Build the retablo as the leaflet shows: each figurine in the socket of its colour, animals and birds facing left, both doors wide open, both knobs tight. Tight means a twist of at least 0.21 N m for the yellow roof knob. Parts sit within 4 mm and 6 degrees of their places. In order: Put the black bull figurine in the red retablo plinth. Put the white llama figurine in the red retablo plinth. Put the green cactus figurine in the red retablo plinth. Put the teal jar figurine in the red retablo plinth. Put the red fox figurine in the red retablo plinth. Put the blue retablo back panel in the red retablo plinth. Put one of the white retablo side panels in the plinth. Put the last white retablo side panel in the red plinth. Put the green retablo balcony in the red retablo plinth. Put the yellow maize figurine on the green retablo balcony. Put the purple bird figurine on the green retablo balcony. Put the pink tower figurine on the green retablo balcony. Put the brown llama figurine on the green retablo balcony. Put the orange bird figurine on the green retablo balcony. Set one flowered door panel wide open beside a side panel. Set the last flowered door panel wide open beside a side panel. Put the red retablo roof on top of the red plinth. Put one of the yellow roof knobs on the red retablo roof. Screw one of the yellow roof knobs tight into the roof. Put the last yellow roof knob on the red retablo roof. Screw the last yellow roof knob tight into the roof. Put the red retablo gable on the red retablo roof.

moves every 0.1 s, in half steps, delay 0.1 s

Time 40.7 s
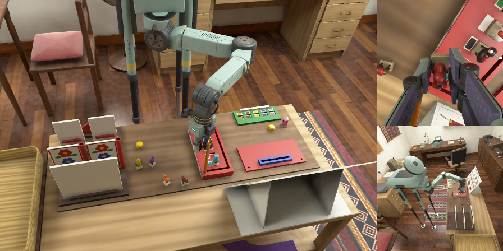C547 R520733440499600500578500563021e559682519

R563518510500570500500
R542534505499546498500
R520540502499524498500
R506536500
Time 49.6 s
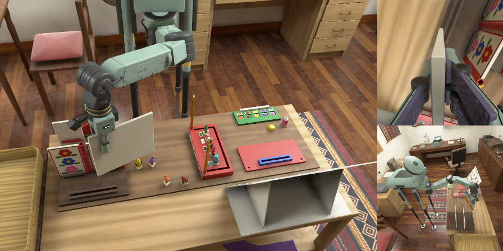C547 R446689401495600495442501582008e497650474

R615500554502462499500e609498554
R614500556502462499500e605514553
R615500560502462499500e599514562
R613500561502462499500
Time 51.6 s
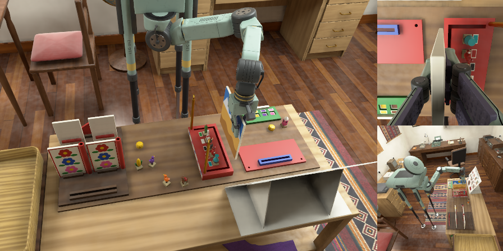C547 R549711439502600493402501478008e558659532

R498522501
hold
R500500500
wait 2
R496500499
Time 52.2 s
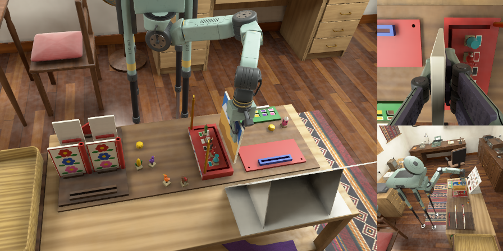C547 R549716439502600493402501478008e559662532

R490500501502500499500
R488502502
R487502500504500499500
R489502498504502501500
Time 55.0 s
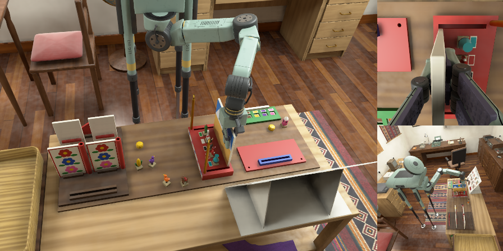C547 R544724438502600494402501479008e560665531

hold
R500500500500500500514
R500496500
R500484500
R500466500
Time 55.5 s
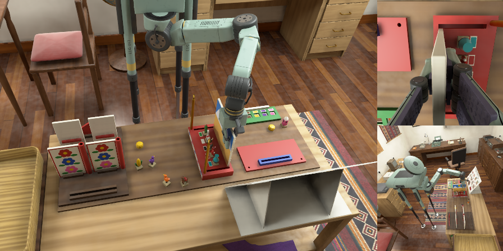C547 R544724438502600494402501478012e559665531

R500438500
R500416500
R500408500
R496416499500502500500
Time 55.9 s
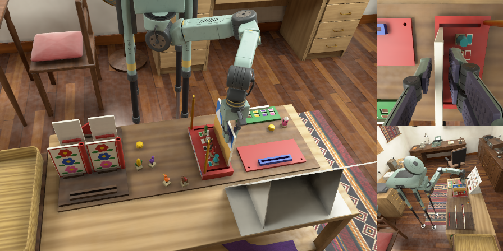C547 R544713438503600493402501479022e558659531

R477442499500506500500
R456468500500514500500
R425488502502524499500
R401496502500530500500
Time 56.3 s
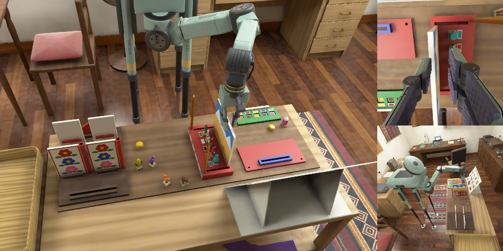C547 R539700438502600493401501483022e555653530

R382498502501536502500
R379500503501538502500
R375500504501538502500
R379500503501536502510
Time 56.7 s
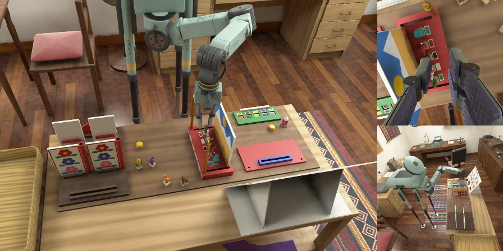C547 R516699439500600493400501508022e553652525

R379498503501536502500
R379500503501538502500e472508436
R379500503501538502500e472530423
R377500504501538502500e464530419
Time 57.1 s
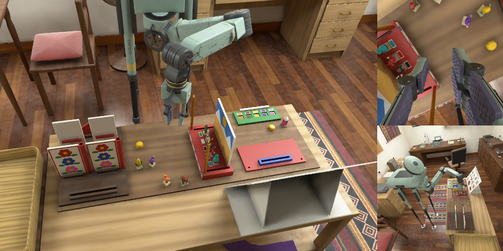C547 R491699440498600494406501534032e548652514

R379500503500538500500
R379500503500538500500
R377500504501538502500
R380500502501536502500
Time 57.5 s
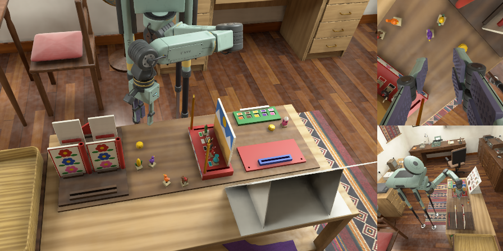C547 R465699440497600495419501559032e538654497

R379500503501536502500
R379500503501536502500
R379498503499538503500
R377498504498538501500
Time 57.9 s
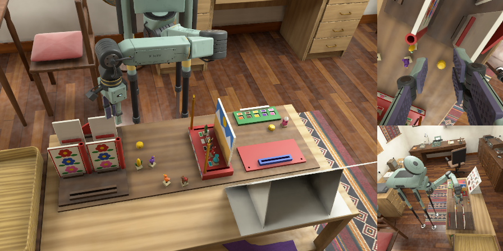C547 R440699441495600497437499578032e522654484

R377500504500538500500
R379500503501538502500
R387500502499536503500
R398500503499532503500
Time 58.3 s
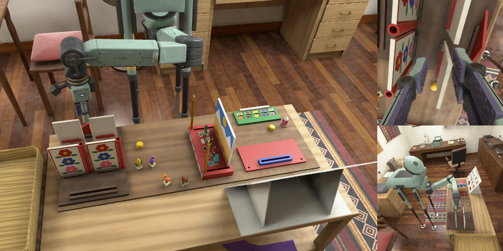C547 R414699442495600499461499592032e501654474

R423504503498524501500
R452508501498514501500
R478506499
R494502500501502502500
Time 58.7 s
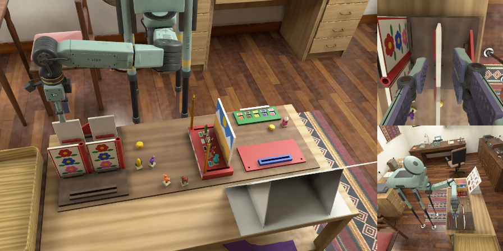C547 R398700443494600499478500598032e486655470

R500500500
hold
R501504497
R501520496
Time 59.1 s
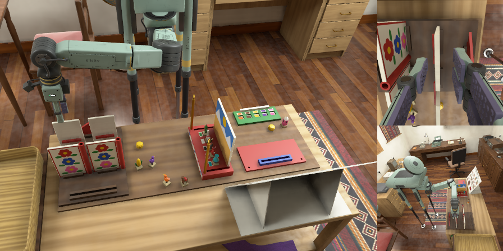C547 R397700443494600500479499598032e486656469

R502536493497498499500
R503546495
R499548498
R500560500
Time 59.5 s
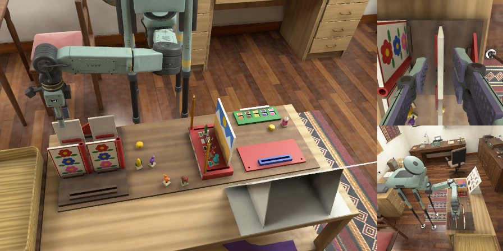C547 R397706442494600498478500598032e486658469

R500576500
R500570500
R500556500
R502534499
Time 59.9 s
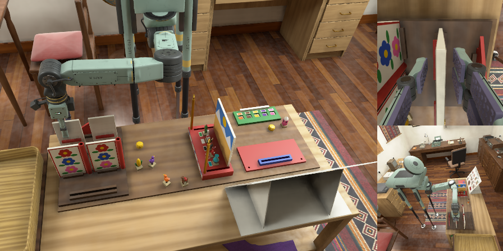C547 R397720442494600499478500598032e487664467

R502518499
hold
hold
R500500500500500500468
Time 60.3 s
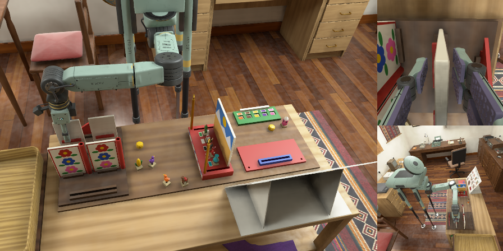C547 R397725442494600498478500598032e488667466

hold
hold
hold
hold
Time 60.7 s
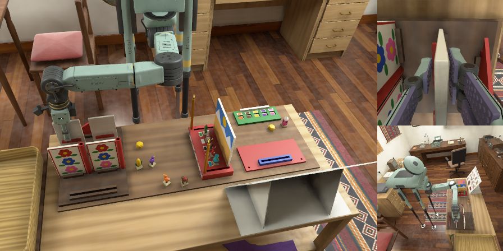C547 R397725442494600498478500598012e488667466

hold
hold
hold
hold
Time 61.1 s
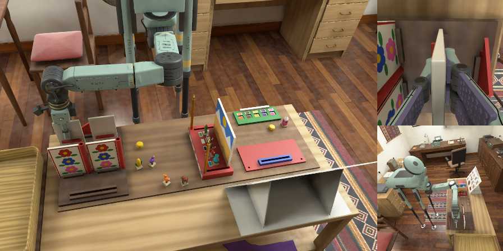C547 R397725442494600498478500598008e488667466

hold
R500484500
R500466500
R499436504
R504414511
R513398533
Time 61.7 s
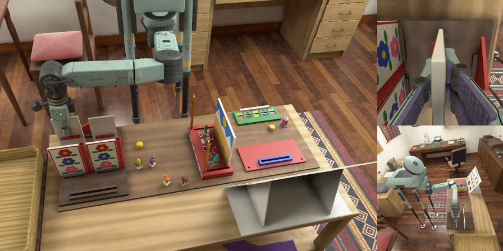C547 R397718442494600498478500598007e488663467

R526398557e524454521
R543404576
R560418585
R578444586
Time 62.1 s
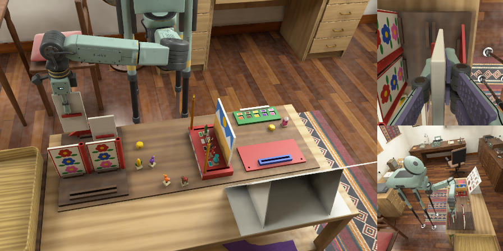C547 R402697452494600498478501598007e493654472

R589468582
R602488571
R608498563
R615502554
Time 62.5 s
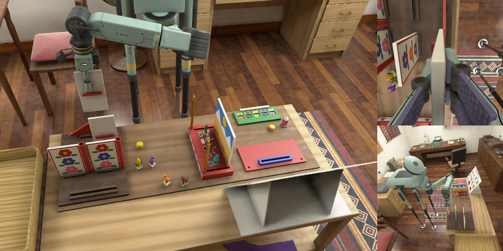C547 R420689469494600497478501598008e511649480

R617500545
R618500536
R620500531e598530579
R625502525e597522598
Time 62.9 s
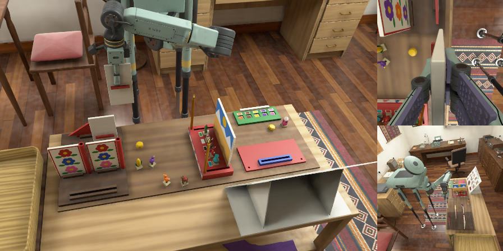C547 R443689478493600497478501598007e533655492

R623502522e589508620
R624502517e578498638
R625500513e564492647
R625500508e549494644
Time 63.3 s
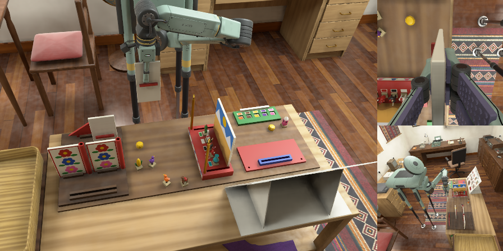C547 R469689483494600498478501598008e552658516

R627500506e534502632
R623500503e519500620
R626502498e506488616
R621512495e502498594
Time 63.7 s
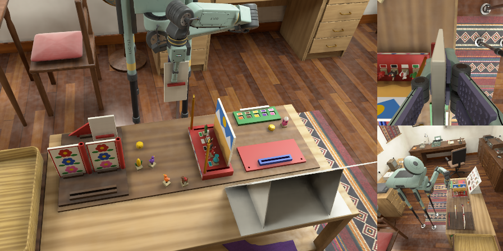C547 R495689484494600498478500598008e560658544

R611528492e500504574
R588556491e500512557
R563582493e505528539
R533596497e510544524
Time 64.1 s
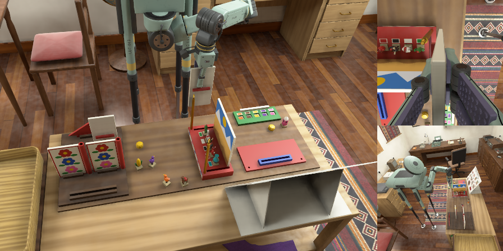C547 R517695483493600499478500598008e560659561

R512596498
R502574499
R500548500
R500522500500500500500
